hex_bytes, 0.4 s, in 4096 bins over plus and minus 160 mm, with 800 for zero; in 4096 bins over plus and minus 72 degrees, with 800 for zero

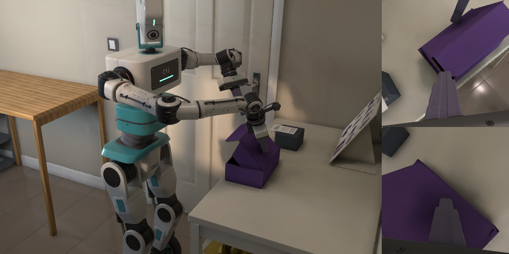R 296 726 1495, 29 88 36, 13 34 -93, 0. L 230 642 1687, 33 83 -46, -85 4 -53, 0. Base. Camera 1694, 0 39 92, 100 0 0

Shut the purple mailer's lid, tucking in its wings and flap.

800800800800800800FFF9BFB9F9DC7DB7BE816FFB800800800
